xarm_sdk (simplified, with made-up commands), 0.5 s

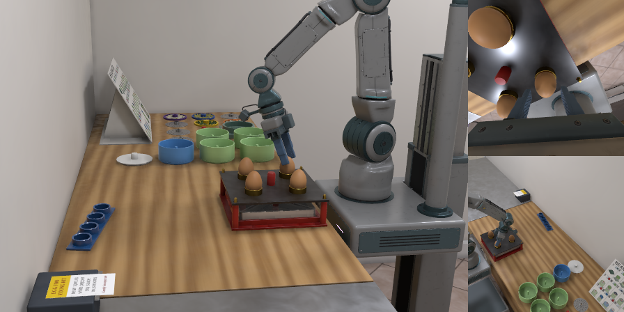R 281 -22 133, -32 18 -93, -50 -86 0, 52. Base. Camera 672 1470 609, -15 -94 -30, -99 15 2
arm.set_servo_cartesian([280.6, -21.6, 132.8, 179.8, 21.7, -30.4])
arm.set_gripper_position(405)
base.move(0.0, 0.0, 0.0)

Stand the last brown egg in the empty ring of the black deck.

arm.set_servo_cartesian([264.9, -83.1, 222.2, 180.1, 21.7, -30.1])
arm.set_gripper_position(850)
base.move(-0.1, 0.1, 0.0)
